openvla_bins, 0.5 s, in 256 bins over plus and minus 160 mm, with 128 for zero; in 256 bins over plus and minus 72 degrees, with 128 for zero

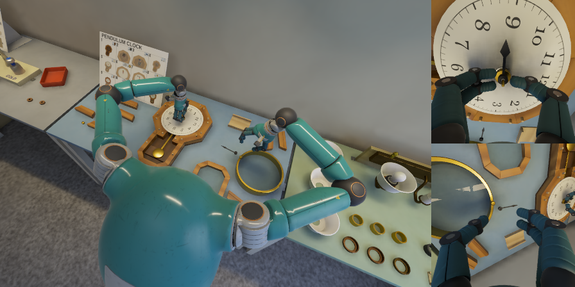R 146 1 894, -41 38 83, -76 -65 -8, 48, tips 0 -34 145, 12 31 146, -12 31 146. L -185 -147 1123, -7 56 83, 34 -76 54, 20, tips 0 19 129, 12 -18 131, -12 -18 131. Base. Camera 907, 7 -56 -82

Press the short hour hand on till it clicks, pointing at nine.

66 79 164 107 133 186 64 128 134 128 128 123 128 128 122 128 128 128 128 128 128 129 40 128 128 128 128 128 128 128 128 128 128 128 128
